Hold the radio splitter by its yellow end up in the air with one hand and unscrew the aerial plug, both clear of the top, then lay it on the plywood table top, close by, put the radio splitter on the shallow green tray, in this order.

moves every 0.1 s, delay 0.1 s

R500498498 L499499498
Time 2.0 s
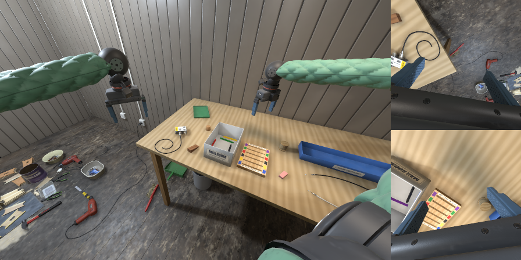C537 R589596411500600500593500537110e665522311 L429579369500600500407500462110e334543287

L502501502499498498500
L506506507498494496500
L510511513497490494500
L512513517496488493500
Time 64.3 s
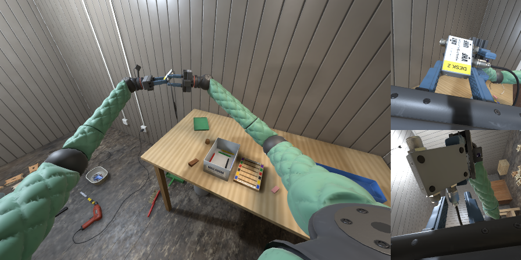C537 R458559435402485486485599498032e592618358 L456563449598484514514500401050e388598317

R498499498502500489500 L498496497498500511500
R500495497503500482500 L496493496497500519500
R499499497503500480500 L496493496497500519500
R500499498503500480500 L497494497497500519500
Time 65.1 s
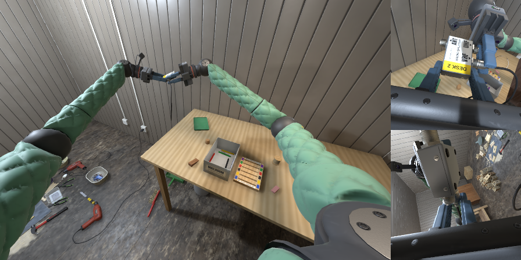C537 R458560435407535487534594504017e600588367 L454561449593535513514500401050e379572320

R500497498503499480500e486465513 L497494497497500520500
R500497498503500480500 L497494497497500519500
R500497499503500480500 L498494497498500519500
R500498499503500481500 L499495497498500520500
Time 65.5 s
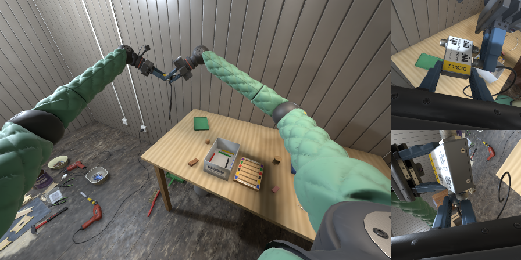C537 R458560435422561489561579508017e596573371 L453560449579561511514499401050e381556322

R501497498503500482500 L499495498498500518500
R501497496503499489500 L500496498499500512500
R500497495501499496500 Le520490509
hold
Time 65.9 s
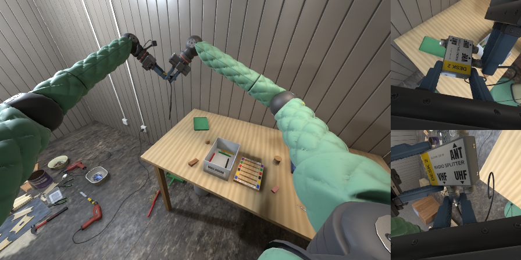C537 R459561435433574491573567510017e593566373 L453559449566574510515500401050e385547323

R499497497
L499499497
hold
hold
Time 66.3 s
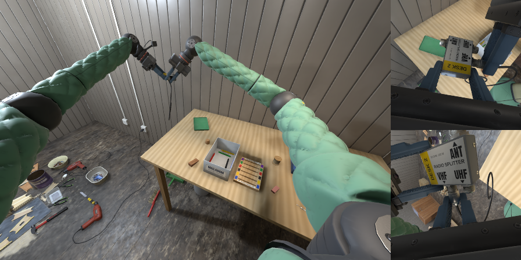C537 R459561434434574490573567510017e593566373 L453559449567574510515500401050e384547323

R500496495 L500498498
R500497492
R501497488
R501497486 L498498500
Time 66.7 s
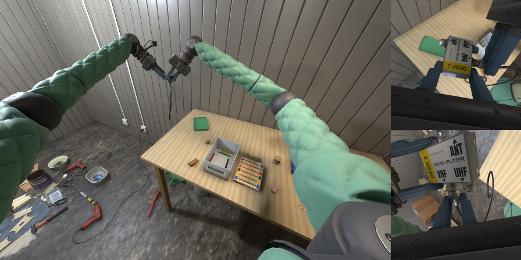C537 R459561432433574491573567510017e594566372 L453559449566574509514500401050e384547323

R501497483 L496498506
R501500482 L492498511
R502509484 L481498507
R502519486 L468497499
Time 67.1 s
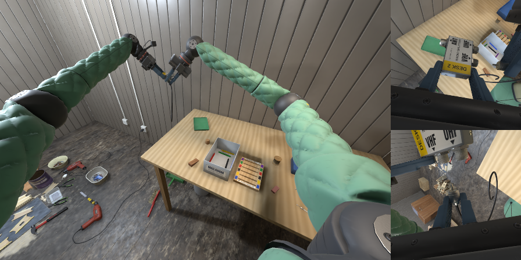C537 R460562426433574491573567511017e598568371 L449559453566574510514500401050e388546324

R499526486500500498500e502512498 L456497494
R497530486501500495500e498508500 L450498491500500499500
R495534487502500490500e491505503 L449498490
R494538489502500485500e483502506 L451498490
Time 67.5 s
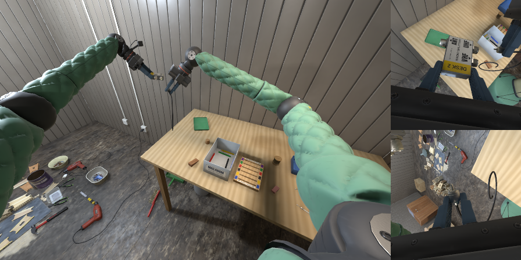C537 R459575421439579492578561511017e600570370 L429559451567574510515500401050e379547321

R494540490502500482500 L456497491
R494540491502500481500 L462497492
R493540491503500481500 L472499493
R493540491503500481500 L478498494e515493509
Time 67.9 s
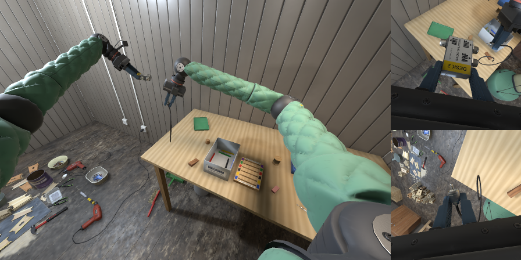C537 R457594418462593494592538513017e592569373 L413559448567574510515500401050e374547318

R493540490503500481500e467501509 L488498496
R493540490503500482500e465499509
R494540491503500482500
R496540492503500483500
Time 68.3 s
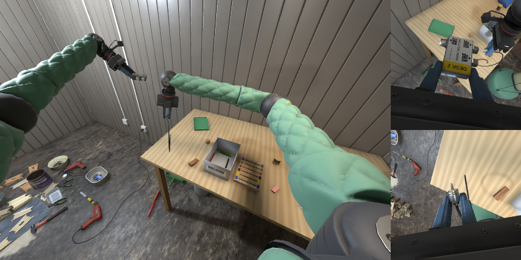C537 R454612414488599498598512514017e581568376 L410559448567574510514500401050e373545317

R503542495502500488500 L500498497
R511540498501500494500
R521539500
R526537501e512518495 L501497497
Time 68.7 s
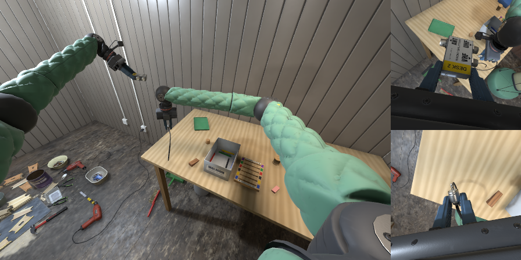C537 R459631414501600500599499514017e581575376 L411559448567574510515500401050e374545317

R527535503e515516494
R525536502e512518494
R523536502e510518494 L498498497
R521537502
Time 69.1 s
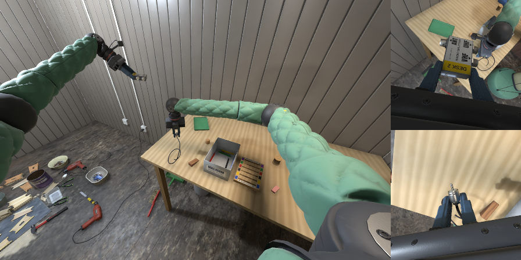C537 R470647415500600500599500514017e589580373 L410559448567574510514500401050e373545317

R518534501
R515531500
R511527500
R507524500
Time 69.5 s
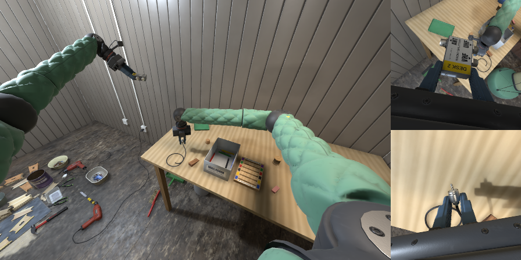C537 R477661416500600500599500514017e593587370 L410559448567574510514500401050e373545317

R503521500e491511500
R500517498
R499513498
R500509499 L500498497
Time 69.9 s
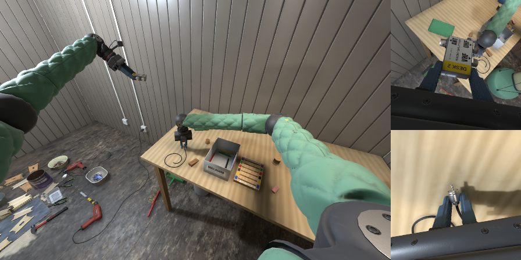C537 R477670416500600500599500514017e593590369 L410559448567574510514500401050e373545317

R500503499
hold
hold
R500498499
hold
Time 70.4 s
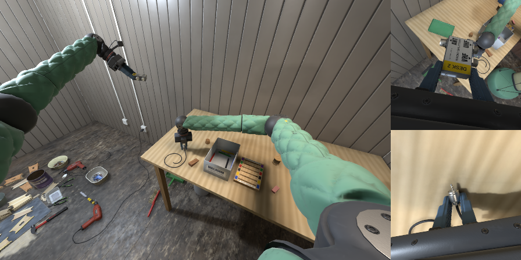C537 R478671417500600500599500514017e593590369 L410559448567574510515500401050e373545317

hold
R500498499500500500523
hold
hold
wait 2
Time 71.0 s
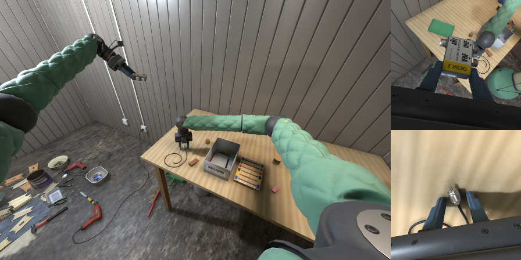C537 R478671417500600500599500514040e593590369 L410559448567574510514500401050e373545317

hold
R499494498
R499486498
R500475499501500500508
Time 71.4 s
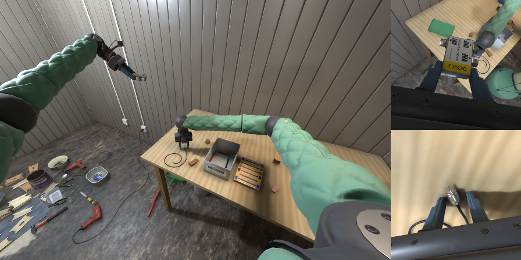C537 R478670416500600500599500514040e593590369 L410559448567574510514500401050e373545317

R500467499
R499460498500500500525e495486505
R499455498e495482506
R499454499500500500512
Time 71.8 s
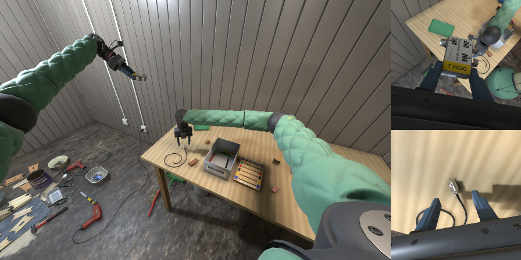C537 R478656416500600500599500514065e595583370 L410559448567574510514500401050e373546317

R500458499
R500471499
R499486499
hold
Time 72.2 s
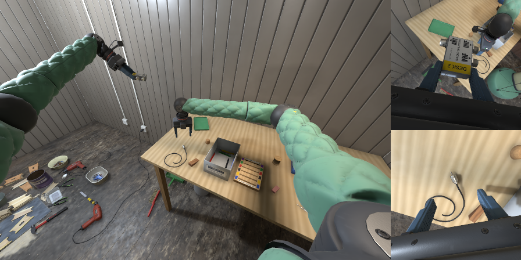C537 R478641417500600500599500514077e596578371 L410559448567574510514500401050e373545317

hold
hold
R508490501500500500511
R517480504500500500526
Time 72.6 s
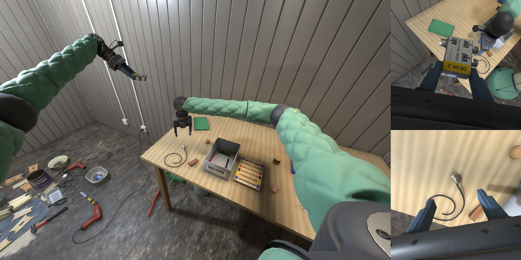C537 R478641417500600500599500514077e597577370 L410559448567574510514500401050e373545317

R524473507
R528470507500500500510e513486497 L502498498
R533467505 L511502502500497499500
R537465502 L524505506501494499500
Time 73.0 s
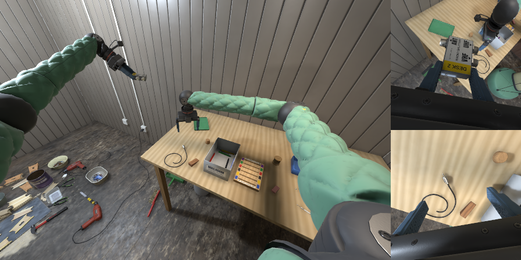C537 R489630420500600500599500514110e607571367 L411559448567574510515500401050e373546317

R538468497 L535509510501491498500
R540466496 L541510513501489497500
R539469495 L545512514502488497500e521513512
R539468495 L547512514502487497500e521510512
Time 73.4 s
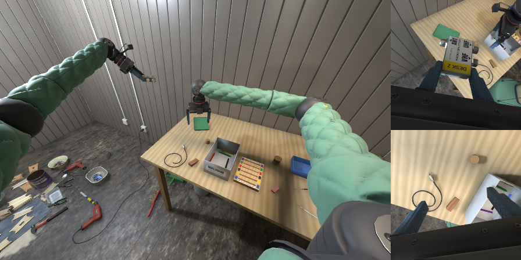C537 R506616420500600500599500514110e621565361 L426564454566572520529500404050e375551318

R539467494 L548513515502487497500
R539468494 L548512515502487497500
R539469495 L548513515502487497500
R539468496 L548512515502487497500e532507516
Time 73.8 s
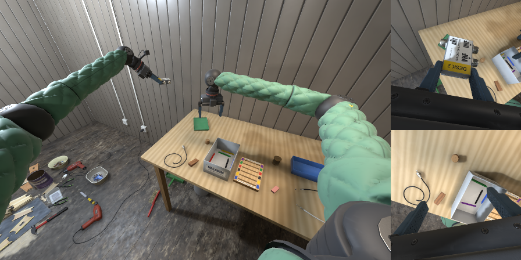C537 R523604418500600500599500514110e633561352 L447571461564569534546501411050e380556321

R540467495e521489484 L548513516502486497500
R540468494 L549512515502487497500
R537468494 L547511515502487497500
R534472495 L547514514501487498500
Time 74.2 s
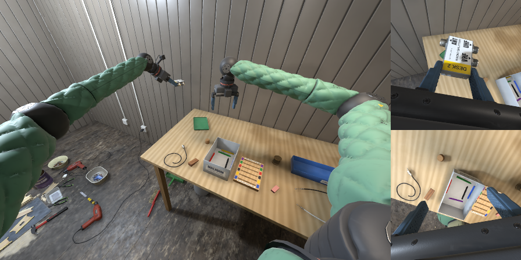C537 R540590416500600500599500514110e644556343 L468577469559566547563500422050e389556326

R528475496 L545519513501489498500
R522481497 L541524512501492498500e548512514
R512488497 L538532511e552516514
L534535509501498500500
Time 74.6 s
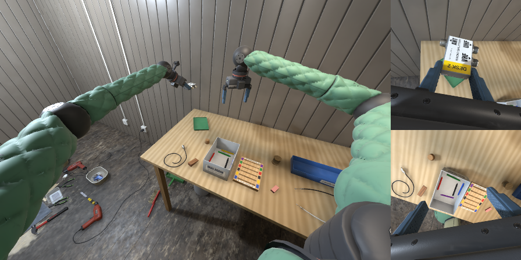C537 R551581415500600500599500514110e648554339 L487587476553564556573499432050e403559331

L531536507
L528532506
L524528504
R500498498 L519520502
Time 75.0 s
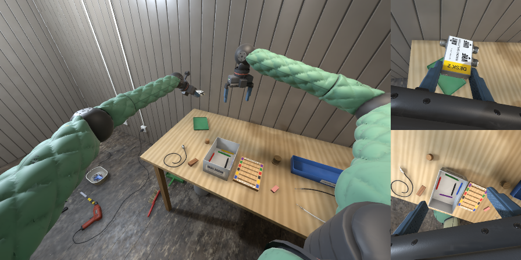C537 R551581415500600500599500514110e648554338 L500602480552564556573499432050e418567333

L510510499
hold
hold
hold
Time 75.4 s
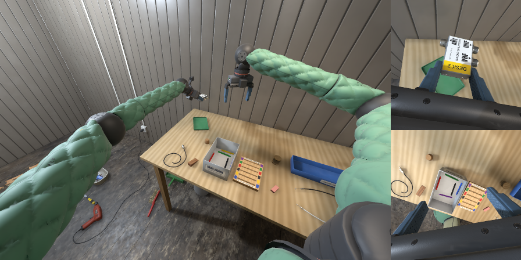C537 R551581415500600500599500514110e648554338 L504607481552564556574500432050e420569333

hold
R500501498 L500500498
R500507498e496509505 L500505497e522512502
R499513499e495516505 L500511497e521519502
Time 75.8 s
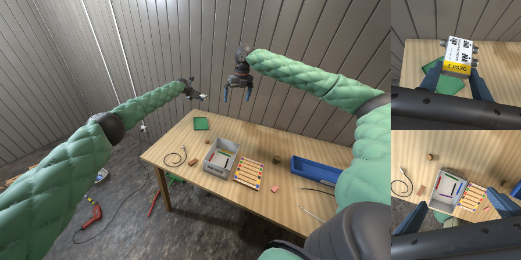C537 R551582415500600500599500514110e648554338 L504608481552564556573500432050e421569333

R499518499e495523505 L498517498e521525502
R499522499e495526505 L499521498e522528502
R499527498e496527504 L499525497e521531501
R499526498e496526504 L499524497e521530501
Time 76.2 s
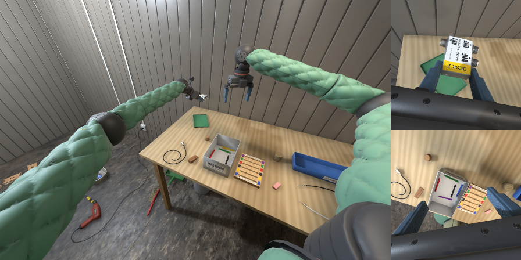C537 R551582415500600500599500514110e648555338 L504608481552564556573500432050e422570333

R499520498e496524504 L499518497e521527501
R499517498e496523505 L499515496e521525502
R499516498e496520505 L499514496e521523502
R499514498e496517504 L499513497e521521502
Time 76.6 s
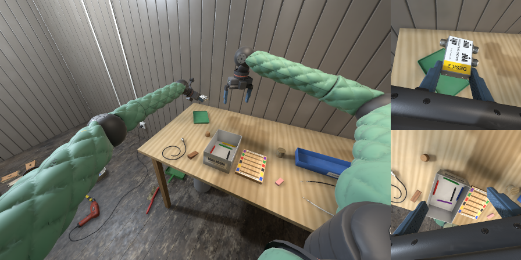C537 R551583415500600500599500514110e648555338 L504610481552564556573500432050e421571333

R500516498e496520504 L499515498e521523502
R500517499e495523505 L499516498e521525502
R500520499e495525505 L499518497e520527502
R499519498e495523505 L500517497e520525501
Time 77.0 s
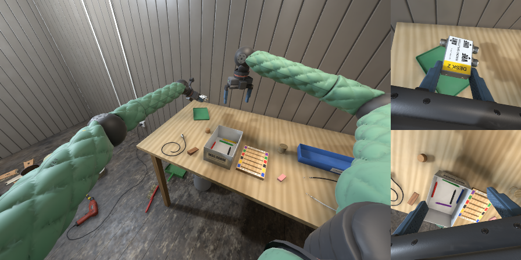C537 R551583416500600500599500514110e648555339 L504609481552564556574500432050e422571334

R499516498e496520504 L499515497e520522502
R499513498e496518505 L499513497e520521502
R499515498e496520505 L499514497e520523502
R499517499e495522505 L499515497e520524502
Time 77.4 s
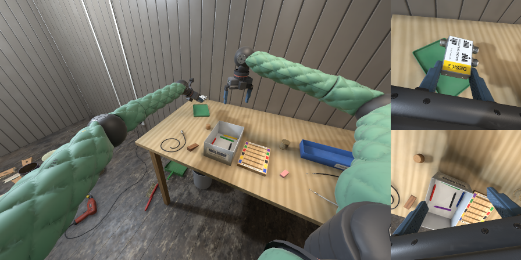C537 R551583415500600500599500514110e648555339 L504609481552564556574500432050e422571334

R499515499e495520505 L499513497e519522502
R500509499e495517505 L500507498e518518502
L500501497
L499497497
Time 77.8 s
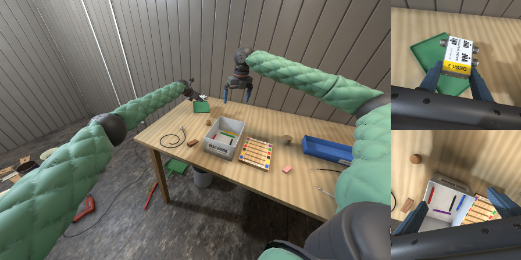C537 R551581416500600500599500514110e648553339 L504608481552564556573500432050e422568334

hold
hold
hold
R499499499 L500506498
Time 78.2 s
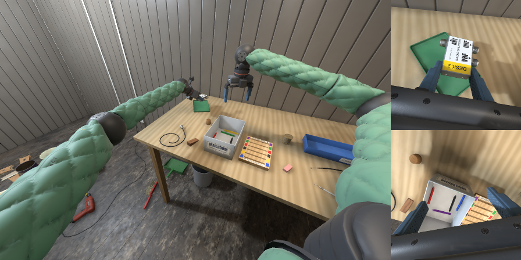C537 R551581416500600500599500514110e648553339 L504607481552564556574500432050e422568334

L500515498
L499520497
L498521497
L498518497
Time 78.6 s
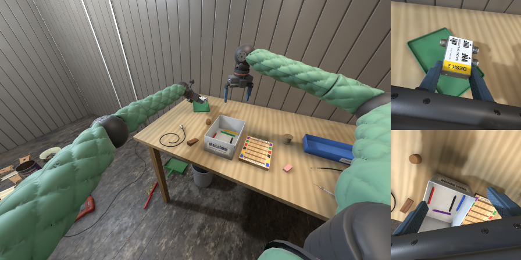C537 R551581416500600500599500514110e648553339 L504615481552564556573500432050e423574333

L499516497
L500512497
L500510497
L499506497
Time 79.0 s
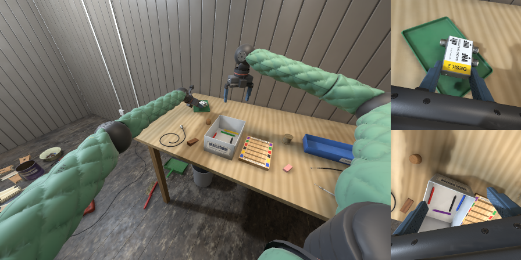C537 R551581416500600500599500514110e648553339 L504623481552564556573500432050e425578333

L499504497
L499500497
hold
hold
